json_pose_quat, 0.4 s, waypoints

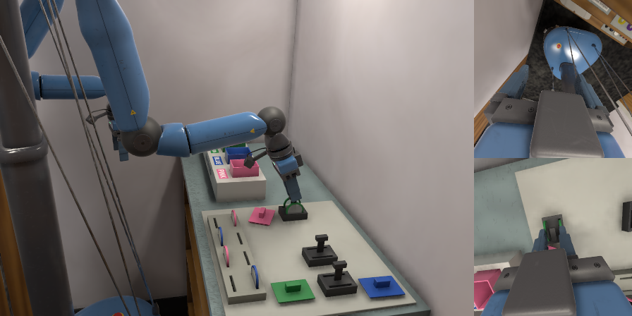R 530 -311 82, 33 -9 -94, -26 -97 1, 26. L 165 209 64, 0 0 -100, 0 -100 0, 94. Base. Camera -62 -1143 617, 41 82 -40, 90 -44 2
{"right": {"position": [0.530, -0.311, 0.082], "rotation": [0.026, 0.977, -0.126, 0.172], "gripper": 0.026}, "left": {"position": [0.165, 0.209, 0.064], "rotation": [0.000, 1.000, 0.001, 0.001], "gripper": 0.094}, "base": [0.000, 0.000, 0.000]}

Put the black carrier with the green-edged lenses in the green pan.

{"right": {"position": [0.530, -0.311, 0.078], "rotation": [0.025, 0.977, -0.122, 0.172], "gripper": 0.000}}
